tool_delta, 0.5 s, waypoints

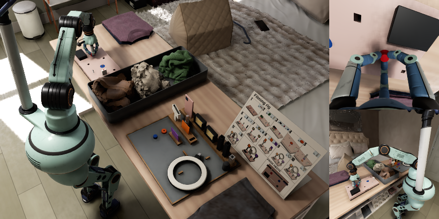R -485 1245 1647, -3 100 -1, -34 0 94, 16, tips 0 -15 146, 15 9 146, -14 8 146. Base. Camera 2098, 0 74 67, 100 1 0

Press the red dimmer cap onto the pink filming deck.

R499500521500500500519t500534474i460477460m539476460 B500500500
